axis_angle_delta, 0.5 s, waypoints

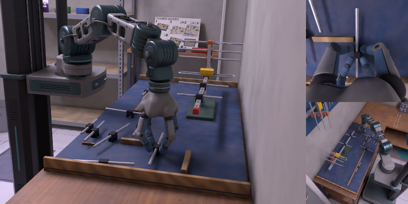R 539 -499 42, 0 0 -100, 72 -70 0, 32, tips 0 -25 158, 25 0 158, 0 26 157, -25 0 157. Base. Camera 696 -1388 445, -18 94 -29, 98 20 3

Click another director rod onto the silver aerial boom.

position: 0.0 0.0 0.0; gripper: 1.1; thumb: 0.0 0.8 -0.2; index: -1.2 0.0 -0.4; middle: 0.0 -0.9 -0.3; ring: 1.0 0.0 -0.3
base: 0.0 0.0 0.0
